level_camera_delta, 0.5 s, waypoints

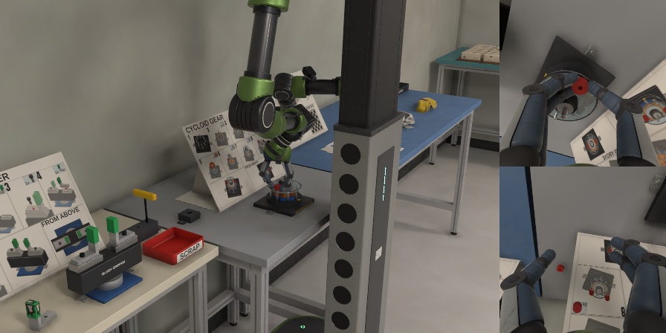R 139 723 2223, -1 100 0, -32 0 -95, 81, tips 0 -50 145, 12 49 147, -12 48 147. L 90 771 1923, 0 100 0, -100 0 9, 14, tips 0 15 144, 12 -15 146, -12 -17 146. Base. Camera 856, 0 35 94, 100 0 0

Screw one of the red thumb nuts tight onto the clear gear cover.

R500500500500500500499t500500500i500499500m500500500 L501499502500590500486t500478489i500519492m500518493 B500500500
